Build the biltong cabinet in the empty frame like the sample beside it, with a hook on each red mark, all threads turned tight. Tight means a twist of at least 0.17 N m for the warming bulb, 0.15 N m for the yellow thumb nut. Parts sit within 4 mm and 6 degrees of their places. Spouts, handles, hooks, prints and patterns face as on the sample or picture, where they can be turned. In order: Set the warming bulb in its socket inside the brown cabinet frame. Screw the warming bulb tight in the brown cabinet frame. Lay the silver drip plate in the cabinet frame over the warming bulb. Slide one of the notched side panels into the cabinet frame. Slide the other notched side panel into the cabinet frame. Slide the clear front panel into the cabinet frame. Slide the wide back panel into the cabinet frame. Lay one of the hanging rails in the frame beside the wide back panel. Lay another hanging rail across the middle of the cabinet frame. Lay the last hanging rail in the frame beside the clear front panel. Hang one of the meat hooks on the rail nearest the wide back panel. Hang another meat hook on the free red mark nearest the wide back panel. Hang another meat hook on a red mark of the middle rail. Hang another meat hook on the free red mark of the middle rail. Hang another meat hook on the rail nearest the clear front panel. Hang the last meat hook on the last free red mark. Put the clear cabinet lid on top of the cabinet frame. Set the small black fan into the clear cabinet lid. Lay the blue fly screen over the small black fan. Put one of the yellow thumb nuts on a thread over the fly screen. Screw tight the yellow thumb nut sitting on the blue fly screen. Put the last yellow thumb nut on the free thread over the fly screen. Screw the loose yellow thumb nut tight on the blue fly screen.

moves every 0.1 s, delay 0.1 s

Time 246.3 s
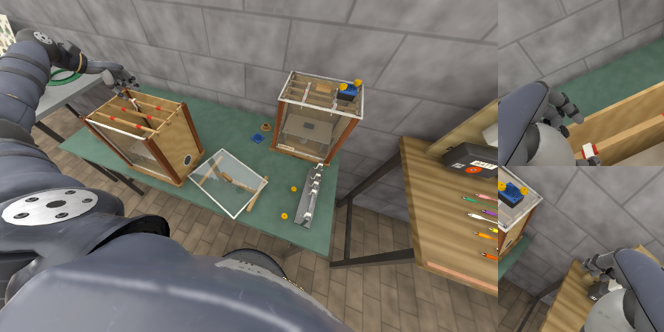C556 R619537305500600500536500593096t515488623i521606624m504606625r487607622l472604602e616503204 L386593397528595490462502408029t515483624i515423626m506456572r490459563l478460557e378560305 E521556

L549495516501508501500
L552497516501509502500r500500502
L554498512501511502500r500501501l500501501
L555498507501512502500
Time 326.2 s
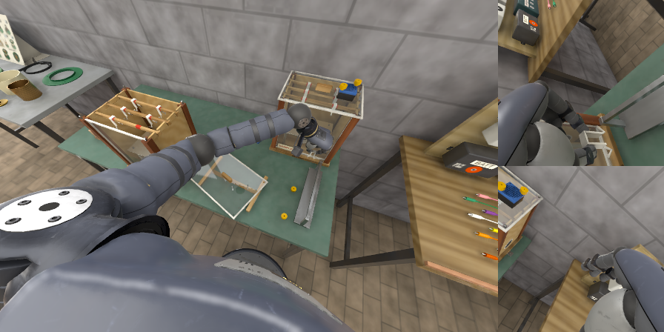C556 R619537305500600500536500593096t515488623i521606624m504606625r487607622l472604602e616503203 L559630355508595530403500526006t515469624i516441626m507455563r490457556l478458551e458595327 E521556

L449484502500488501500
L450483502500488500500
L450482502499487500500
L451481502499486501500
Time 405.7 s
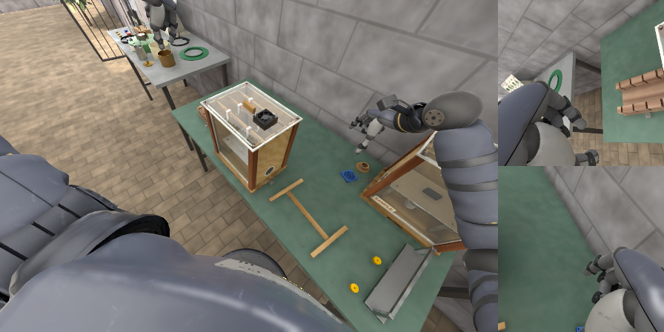C556 R583601344480598504519500598064t515494624i515600625m506544574r490540566l479540560e613592251 L439550390471595512464500407016t515475624i516432626m506457574r490460566l479461559e393502300 E521556

R518530504499518497500
R518530504499518497500
R517530504499518496500
R517529504499518496500
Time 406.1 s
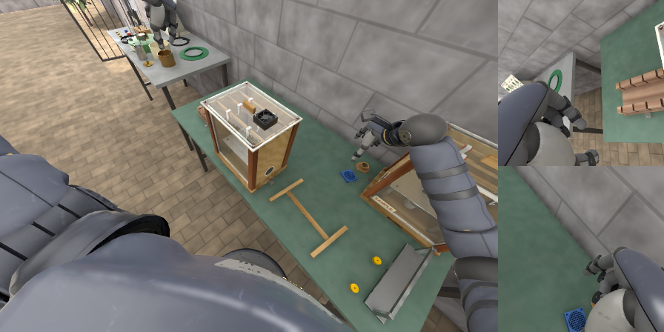C556 R591614345486599507545500589064t515494624i515600625m506544574r490540566l479540560e611597249 L439550390471595512464500407016t515475624i516432626m506457574r490460566l479461559e393502299 E521556

R518530504498518497500
R518530504498518497500
R518531504498518497500
R518532505498518497500
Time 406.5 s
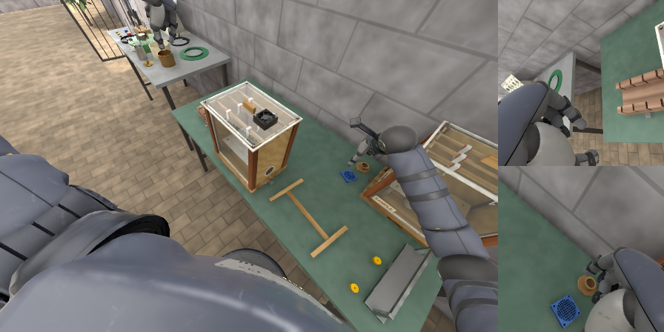C556 R599627347493599508567499574064t515494624i515600625m506544574r490540566l479540560e607602250 L439550390471595512464501407016t515475624i516432626m506457574r490460566l479461559e393502299 E521556

R520533505497518497500
R521534505497518497500
R522536506498518498500e487503514
R522538506498518498500e486501516
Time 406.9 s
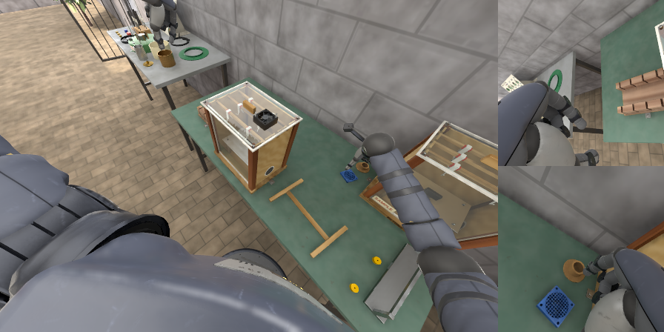C556 R608642349498600504584499554064t515494624i515601625m506544574r490540566l479540560e601605254 L439550390471595512464501407016t515475624i516432626m506457574r490460566l479461559e393502299 E521556

R519537504498515498500
R514533503498511499500
R509525502499507499500
R504516501500504499500
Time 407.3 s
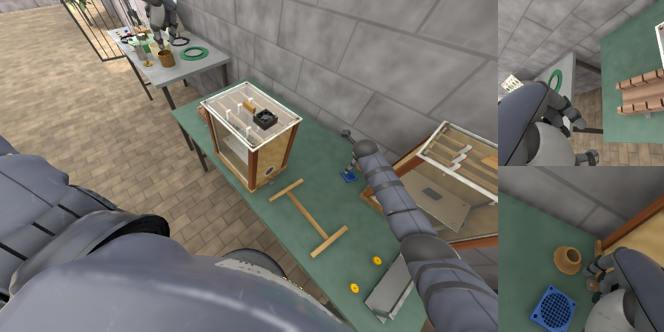C556 R616658351501600501594499534064t515494624i515601625m506544574r490540566l479540560e595606260 L439550390471595512464501407016t515475624i516432626m506457574r490460566l479461559e393502299 E521556

R501508500
R500503500
hold
hold
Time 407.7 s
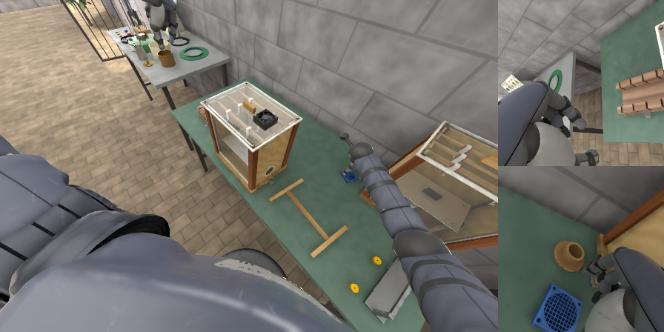C556 R617662351502600501595498530064t515494624i515600625m506544574r490540566l479540560e593606262 L439550390471595512464501407016t515475624i516432626m506457574r490460566l479461559e393502299 E521556

R500507499t500505500i500495500
R500514499499501500500i500494500
R500518499t500505500i500494500
R500517500500500500500t500505500i500495500
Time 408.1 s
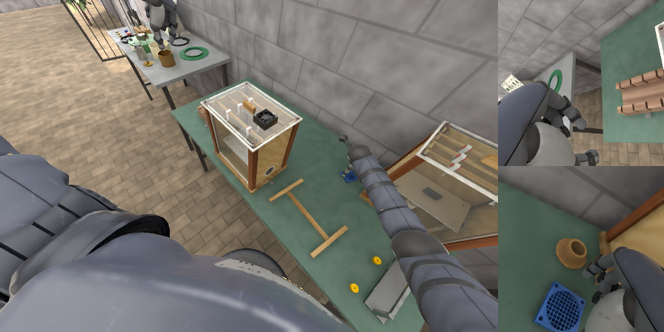C556 R617665351502600500595498530057t516498624i515596625m506544574r490540566l479540560e592607263 L439550390471595512464501407016t515475624i516432626m506457574r490460566l479461559e393502300 E521556

R499515500t499505500i500494500
R500510500t500505500i500494500
R500505500t500505500i500494500
Rt500505500i500494500
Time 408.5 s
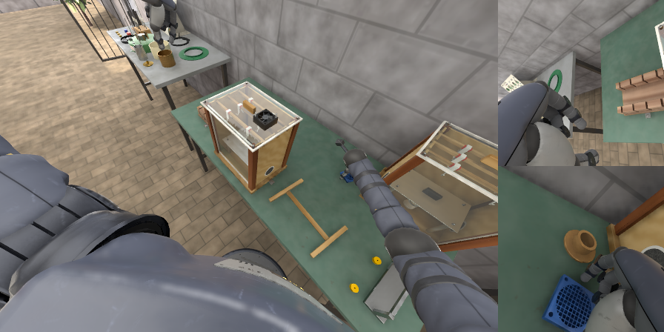C556 R617672351502600500595498530048t515503624i515589625m506544574r490540566l479540560e589607264 L439550390471595512464500407016t515475624i516432626m506457574r490460566l479461559e393502299 E521556

Rt500505500i500494500
Rt500505500i500494500
Ri500495500
Rt500504500i500495500
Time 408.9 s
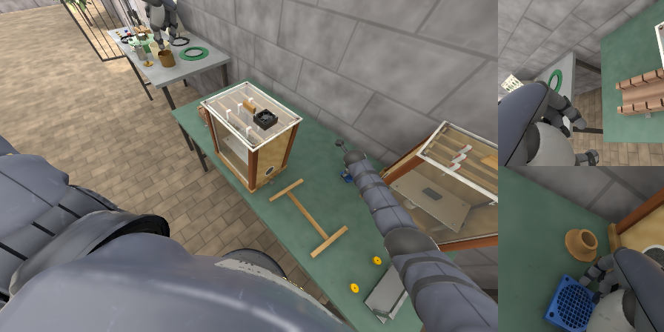C556 R617672351501600500595498530040t515507624i515581625m506544574r490540566l479540560e589607264 L439550390471595512464501407016t515475624i516432626m506457574r490460566l479461559e393502300 E521556

Rt500504500i500495500
Rt500505500l500500499
Rt501511500i501491499m500500497r500500497l500500498
Rt501516499i501487498l501500497
Rm500500497r500500497
Rt501517499i501486498m500500497r500500497l501501498
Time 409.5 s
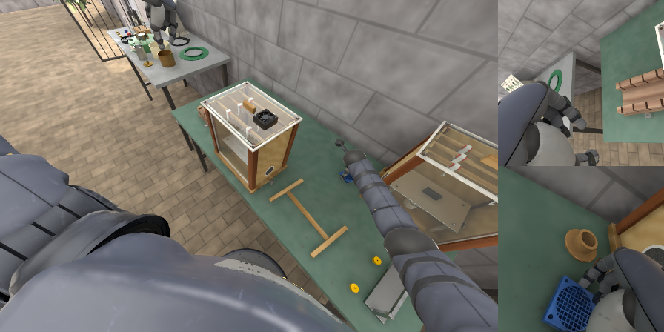C556 R617672351501600500595499530037t515509624i515578625m506544572r490540564l479540558e589607264 L439550390471595512464501407016t515475624i516432626m506457574r490460566l479461559e393502300 E521556

Ri502485498m500500497r500500497l500500498
Rm500500497r500500497l500500498
R501499500m500500497r500500497l500500498
R500492500
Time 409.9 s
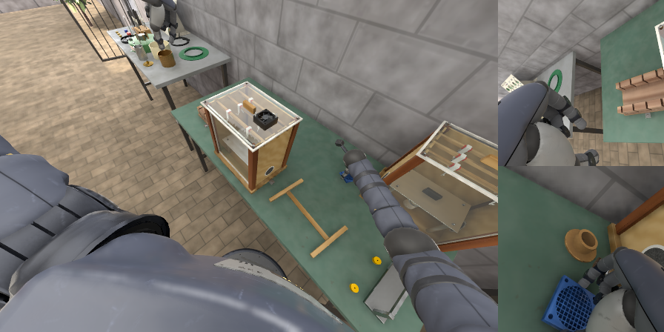C556 R617672351501600500595499530036t515509625i515578625m506544568r490540561l479540555e589607264 L439550390471595512464501407016t515475624i516432626m506457574r490460566l479461559e393502300 E521556

R499483500500498500500m500500497r500501497l500501498
R494472501500495500500
R487465502500492500500e514496492
R477460503500488500500m500501498r500501499l500501498
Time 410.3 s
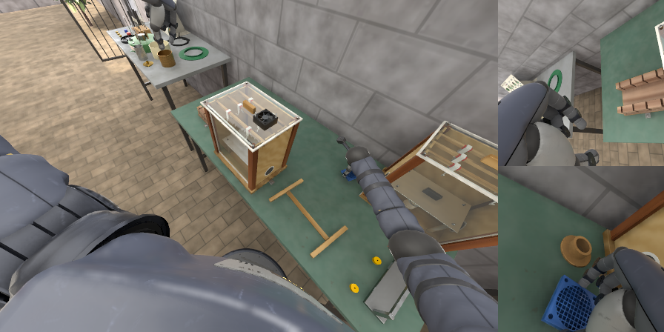C556 R616665351502600500594498533036t515510625i516578625m506544565r490541557l478541553e592607262 L439550390471595512464500407016t515475624i516432626m506457574r490460566l479461559e393502299 E521556

R470459504500485500500
R464461505500483500500
R462464505500482500500r499502499
R463466505500482500500
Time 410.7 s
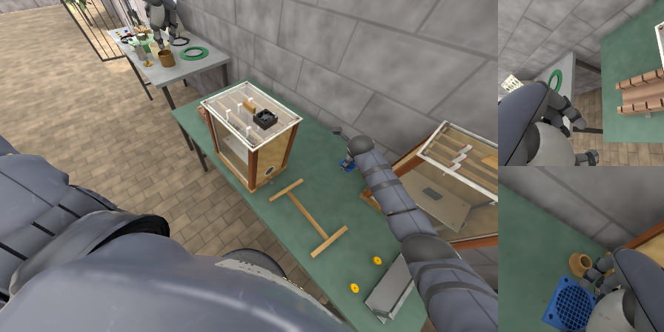C556 R604648353502600501585498552037t515510625i516578625m506545563r490542556l478542551e596605259 L439550390471595512464500407016t515475624i516432626m506457574r490460566l479461559e393502300 E521556

R466467505499482501500
R468468505499481501500e505490507
R470467505500481500500e505489507
R473468505500481500500e504489508
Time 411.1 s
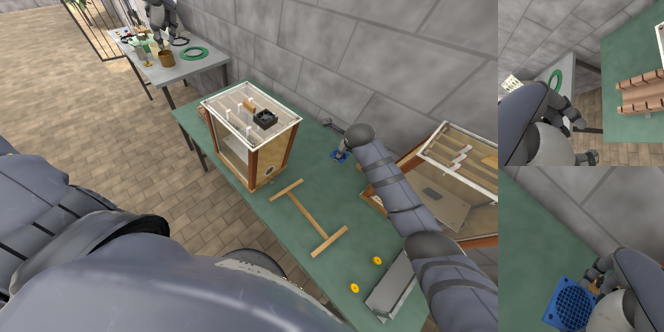C556 R589633355501600501568498573037t515510625i516578625m506545563r490543556l478542551e598603261 L439550390471595512464500407016t515475624i516432626m506457574r490460566l479461559e393502299 E521556

R474468505500481501500e503488509
R475467504500481501500
R475466504500482500500
R476467504500482500500
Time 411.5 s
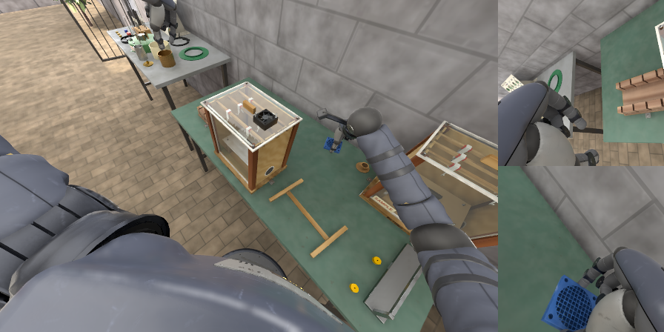C556 R577619357501600502544498590037t515510625i516578625m506545563r490543556l478542551e599598265 L439550390471595512464501407016t515475624i516432626m506457574r490460566l479461559e393502299 E521556

R477467505500481501500
R477467505500481501500
R477466504500481500500
R476467504500482500500
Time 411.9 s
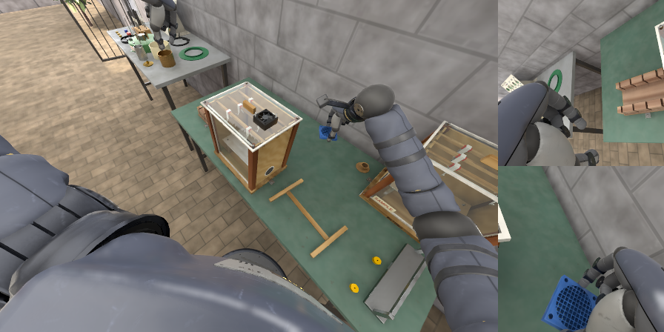C556 R567605359501600502518498598037t515510625i516578625m506545563r490543556l478542551e599592271 L439550390471595512464500407016t515475624i516432626m506457574r490460566l479461559e393502300 E521556

R474468503500482501500
R471469503500481500500
R469470503500481500500
R465472502500482500500
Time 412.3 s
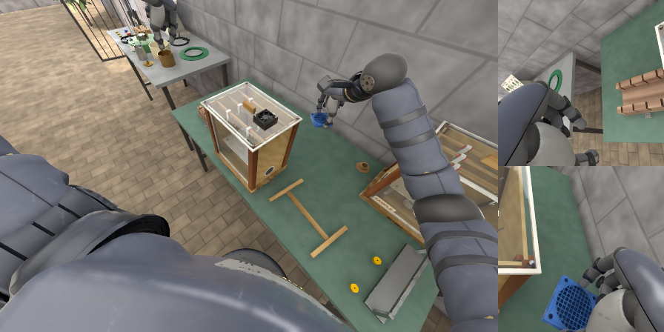C556 R556591361500600502490498599037t515510625i516578625m506545563r490543556l478542551e596584278 L439550390471595512464500407016t515475624i516432626m506457574r490460566l479461559e393502299 E521556

R461475501500482501500
R455480500500481501500
R451485499500481500500
R449491497500483500500
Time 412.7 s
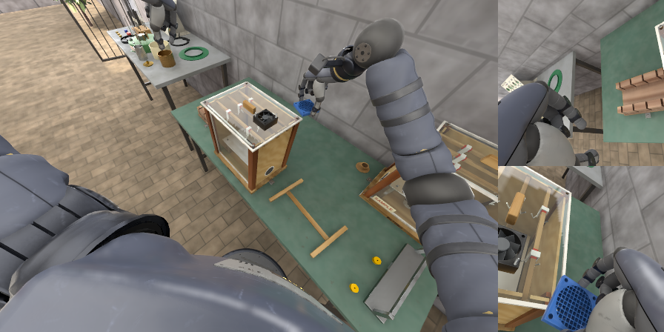C556 R539581362499600502463498593037t515510625i516578625m506545563r490543556l478542551e588578286 L439550390471595512464500407016t515475624i516432626m506457574r490460566l479461559e393502299 E521556

R449496497500485500500
R455501497500487500500
R463505497500490501500
R477509498500494501500
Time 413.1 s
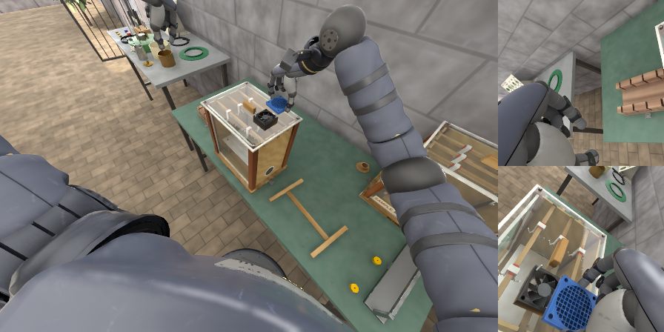C556 R518578361500600501442499582037t515510625i516578625m506545563r490543556l478542551e577575292 L439550390471595512464500407016t515475624i516432626m506457574r490460566l479461559e393502299 E521556

R488511499500497500500
R496507499
hold
hold
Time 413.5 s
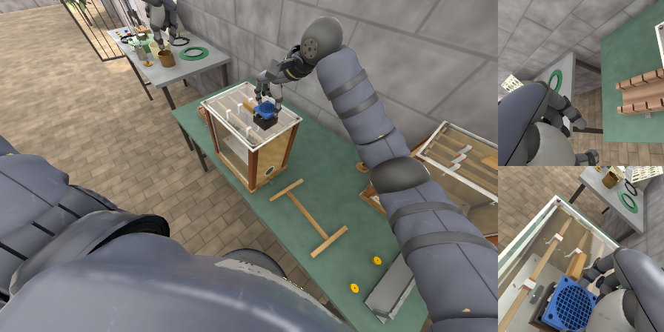C556 R511582360500600501437499578037t515510625i516578625m506545563r490543556l478542551e573576293 L439550390471595512464500407016t515475624i516432626m506457574r490460566l479461559e393502299 E521556

R500500500
R500502501500500501500
R500504502
R500505502
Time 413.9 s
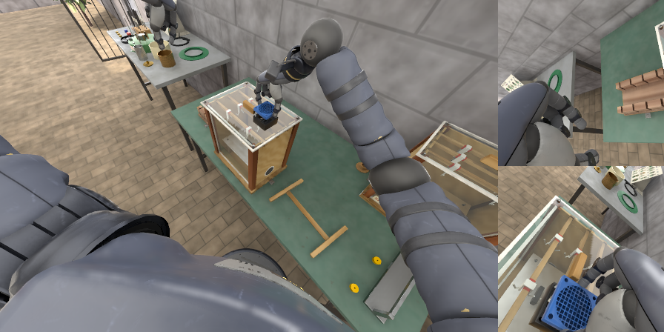C556 R511583360499600501437498578037t515510625i516578625m506545563r490543556l478542551e573577293 L439550390471595512464500407016t515475624i516432626m506457574r490460566l479461559e393502299 E521556

R500505501t502516499
R500505500
R500505499
R500505499
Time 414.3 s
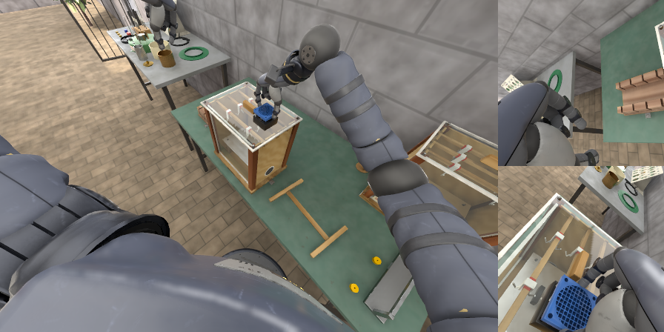C556 R510585361499600501437498578037t516510625i516578625m506545563r490543556l478542551e573578292 L439550390471595512464500407016t515475624i516432626m506457574r490460566l479461559e393502299 E521556

R500505500
R500505500
R500505500
R500505500
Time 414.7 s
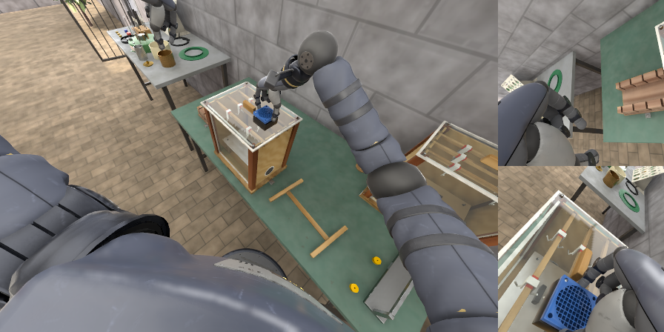C556 R510587361499600501437498578037t516510625i516578625m506545563r490543556l478542551e573579292 L439550390471595512464500407016t515475624i516432626m506457574r490460566l479461559e393502299 E521556

R501505499
R501503499
R500502500
hold
hold
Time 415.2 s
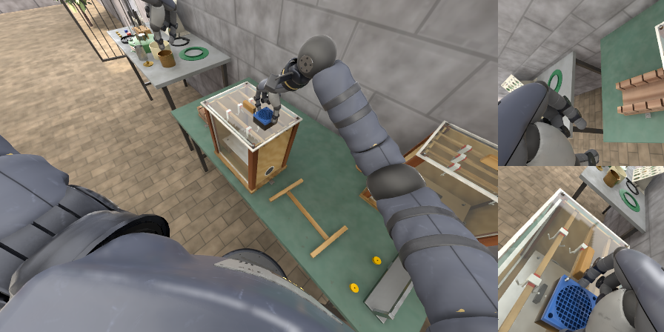C556 R510588361499600501437498578037t516510625i516578625m506545563r490543556l478542551e574580292 L439550390471595512464501407016t515475624i516432626m506457574r490460566l479461559e393502300 E521556

Rt500512499i500489499
R500501500t500504500i500496500
Rt500499500i500501500
R501499500t500498500i501502500
R501495500t500497500i500503500
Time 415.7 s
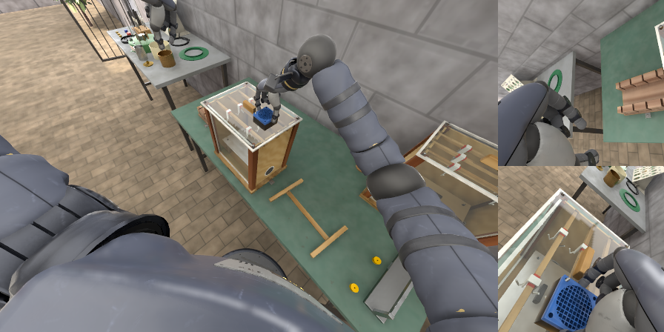C556 R510588361499600501437498578038t516509625i515579626m506545563r490543556l478542551e573580292 L439550390471595512464501407016t515475624i516432626m506457574r490460566l479461559e393502300 E521556

R500488500t500496500i500504500
R499481500t500495500i500508500m500499505r500498504l500498504
R500477500t500498500m500498507r500499503l500499503e501483506
R500481499i500504500m500498508r500498507l501498506e503483505
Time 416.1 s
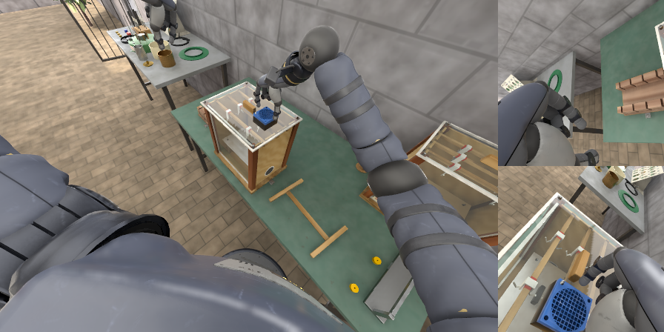C556 R510584361499600501437498578045t515505625i515584626m506544564r490543557l478541551e573577293 L439550390471595512464500407016t515475624i516432626m506457574r490460566l479461559e393502299 E521556

R500487500t500501500m500500506r500500504l501500503e504486503
R500493500m500501504r500500504l500500503
Rr500500502l500500502
Rr500500502
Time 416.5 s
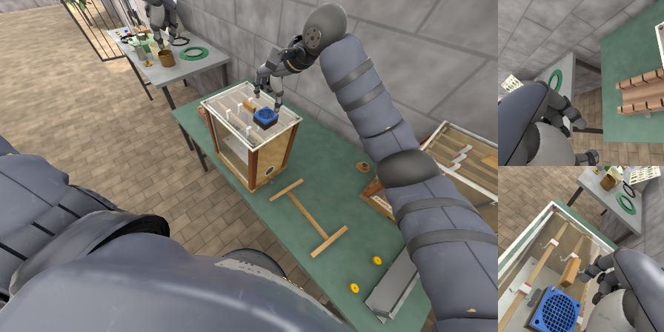C556 R510578361499600501437498578046t516504625i515588626m506543573r490541563l478540557e574571294 L439550390471595512464501407016t515475624i516432626m506457574r490460566l479461559e393502299 E521556

Rm500500501
Rr500500501l501500501
Rt499499500i501503500m500500505
Rt499493500i503509500m499505522
Rt500487499i506511500m499522541r500499501
Rt500486499i506511500m500554544
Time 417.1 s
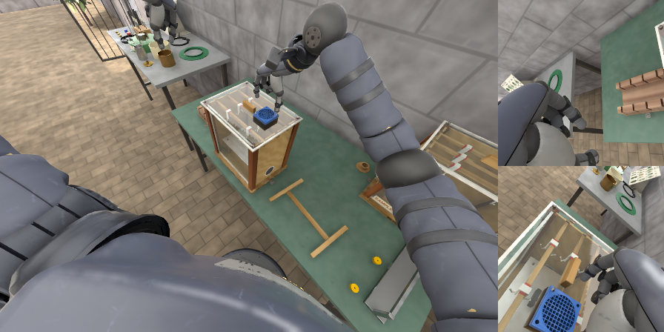C556 R510577361499600501437498578050t515503625i517592626m506544582r490541565l479540559e574571294 L439550390471595512464500407016t515475624i516432626m506457574r490460566l479461559e393502299 E521556

Rt500490498i505509498m501552527
Rt500495499i503506499m502540509l500499501
Rm501518500
hold
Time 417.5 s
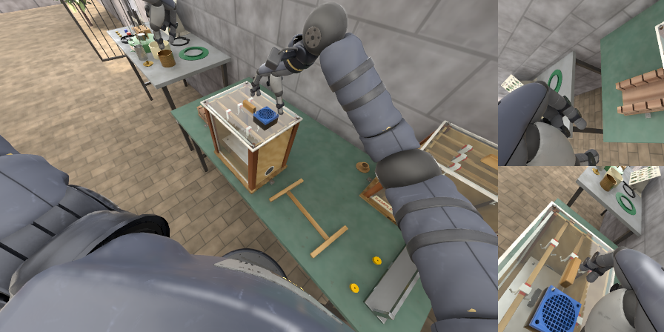C556 R510578361499600501437498578096t515489623i523605624m506599626r490540566l479539559e574572294 L439550390471595512464500407016t515475624i516432626m506457574r490460566l479461559e393502299 E521556

hold
R505502493t500506501i500490501m500494500
R511504485t500512501i500485501m500488500
R518506476t500514501i500486501m500488500
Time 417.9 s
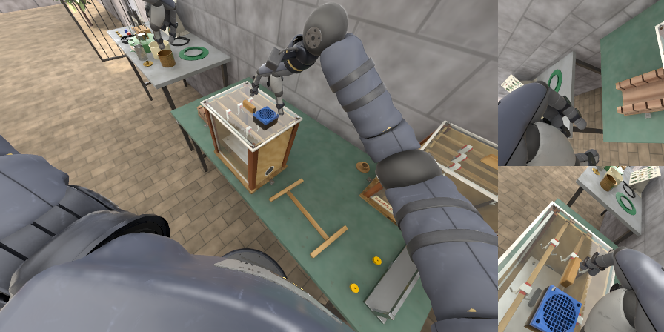C556 R511578360499600501437498578096t515489623i524603625m506605625r490540566l478539560e575572294 L439550390471595512464500407016t515475624i516432626m506457574r490460566l479461559e393502299 E521556

R523505468t500513500i500488500m500488500e532508484
R527504461t500513500i500488500m500488500e540505479
R530503457t500506500i500496500m500488500e540507475
R532503455t500506500i500496500m500495500
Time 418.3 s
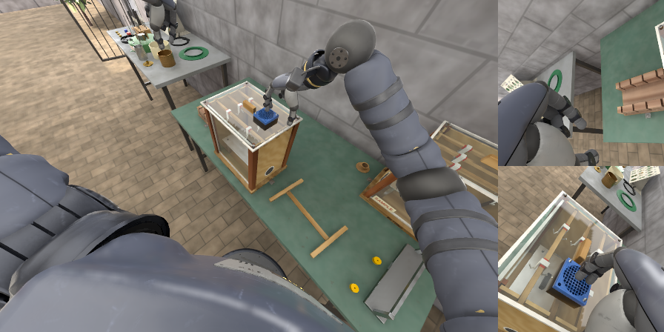C556 R520580347499600502438498578066t515506624i524585626m506589625r490540566l478539560e588576287 L439550390471595512464500407016t515475624i516432626m506457574r490460566l479461559e393502299 E521556

R532502455t500500501i500499500
R533503456t500511499i499494499m500497499r500500499l501501499
R534506457t500502500i500499500m500497500r501500500l501500500
R535510459t500510499i500495500m500494499r500500499l500500499
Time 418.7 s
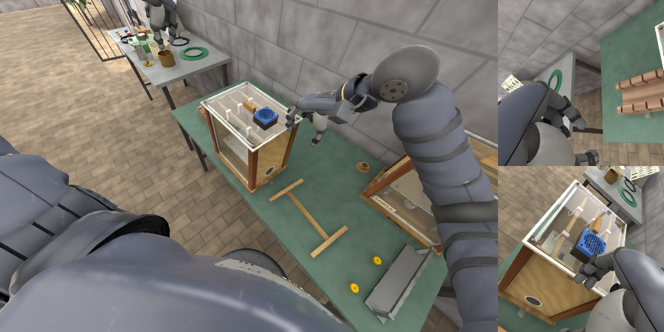C556 R534581328499600502438498578055t515512625i524581625m506583625r490540566l479539560e603581273 L439550390471595512464500407016t515475624i516432626m506457574r490460566l479461559e393502299 E521556

R536513460499500499500t500498500i500501500m500499500r500500501l500500501
R537517463i500501500m500501500
R537520465499500500500
R537524468
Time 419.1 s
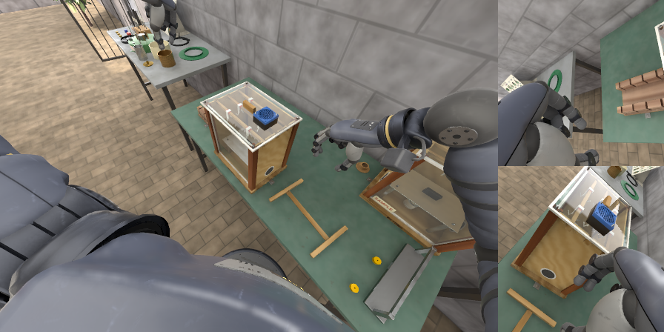C556 R549587311499600502438498578049t515516624i523579625m506579625r490540566l479539560e616586253 L439550390471595512464500407016t515475624i516432626m506457574r490460566l479461559e393502299 E521556

R537527470499501500500t500499500l500500499
R537529473
R536531474
R534534474499500499500
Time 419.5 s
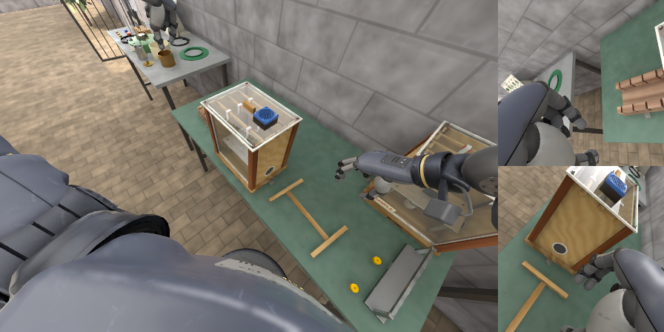C556 R565598298499600501439498579052t515514624i524580625m506581625r490540567l479539560e625585223 L439550390471595512464500407016t515475624i516432626m506457574r490460566l479461559e393502300 E521556

R531535472
R526536470e507434445
R521536469
R517537467e501411485
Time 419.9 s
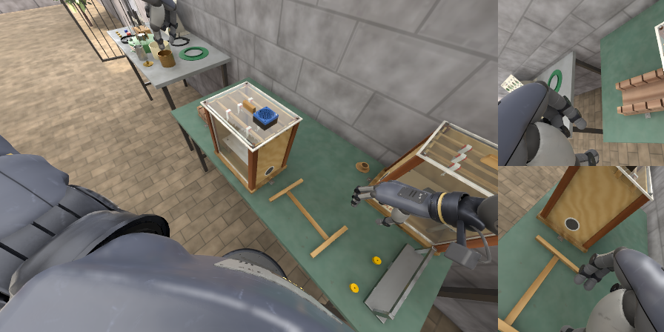C556 R578613285500600500438499579052t515514624i524580625m506581625r490540567l478539559e628566196 L439550390471595512464500407016t515475624i516432626m506457574r490460566l479461559e392502300 E521556

R514537465
R511537463500501500500
R506537462
R502538461
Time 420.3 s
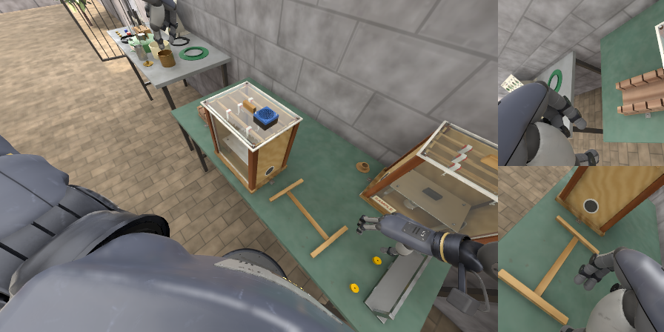C556 R584629270500600500439500579052t515514624i524580625m506581625r490540567l478539559e628536193 L439550390471595512464500407016t515475624i516432626m506457574r490460566l479461559e393502299 E521556

R500538461
R499539462500501500500
R499539464
R498536470e499528483
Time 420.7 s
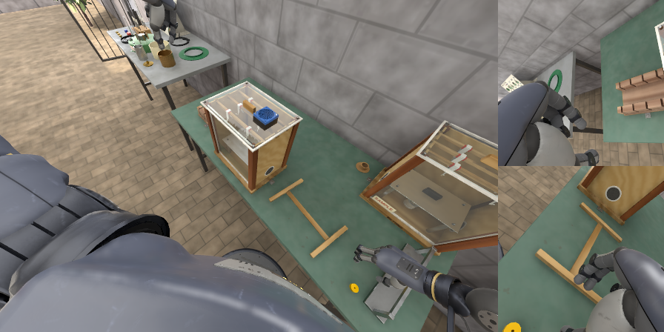C556 R584646253499600500439500580052t515514624i524580625m506581625r490540567l478539559e628537192 L439550390471595512464500407016t515475624i516432626m506457574r490460566l479461559e393502299 E521556

R498533477e497528485 Le499501500
R499526486e499523492 Le499501500
R500519491e500516498 Le499500500
R500510497
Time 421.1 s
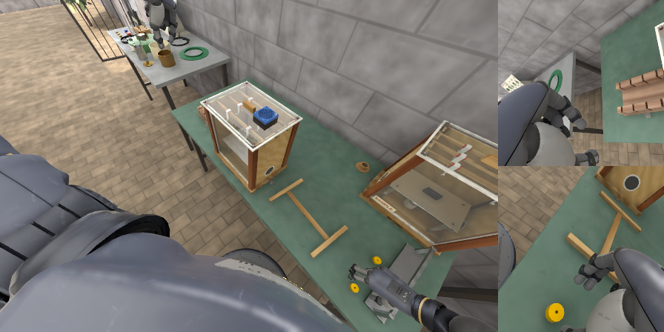C556 R584660244500600501439499580052t515514624i524580625m506581625r490540567l478539559e627548188 L439549390471595512464501407016t515475624i516432626m506457574r490460566l479461559e392502300 E521556

R499503499
hold
hold
R500503500t500503500i500497500m500497500
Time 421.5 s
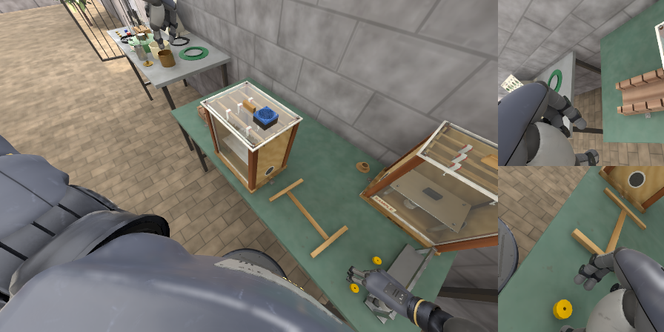C556 R584662243499600500439499580052t515514624i524580625m506581625r490540567l478539559e627550187 L439550390471595512464500407016t515475624i516432626m506457574r490460566l479461559e393502300 E521556

R500507500t500505500i500495500m500495500
R500509500500501501500i500495500
R499511499t500504500i500495500m500496500
R499512499500500500500t500504500i500495500m500496500
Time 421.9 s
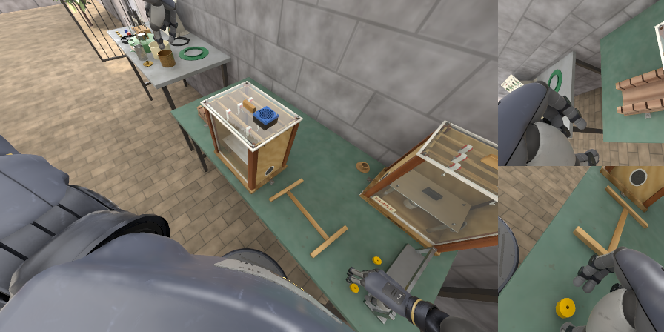C556 R584665243499600500440499580044t515517624i524576625m506576625r490540567l478539559e627552188 L439549390471595512464500407016t515475624i516432626m506457574r490460566l479461559e392502300 E521556

R500512500i500495500m500496500
R500511500500500499500t500504500i500495500m500496500
R500508500t500504500i500495500m500496500
R500504500t500504500i500495500m500496500
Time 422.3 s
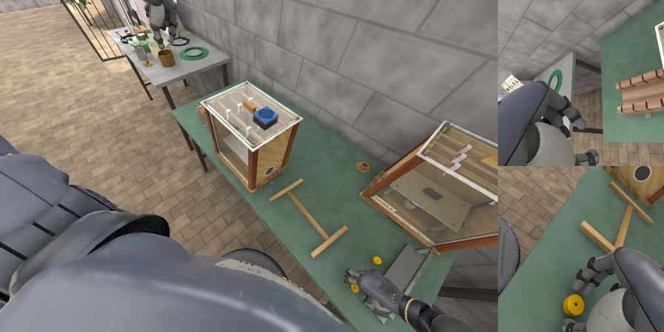C556 R584670243498600500440499580034t515521624i523570625m506572625r490540567l478539559e628556190 L439549390471595512464500407016t515475624i516432626m506457574r490460566l479461559e392502300 E521556

Rt500504500i500495500m500496500
Rt500504500i500495500m500496500
Rt500504500i500495500m500496500
Rt500504500i500495500m500496500
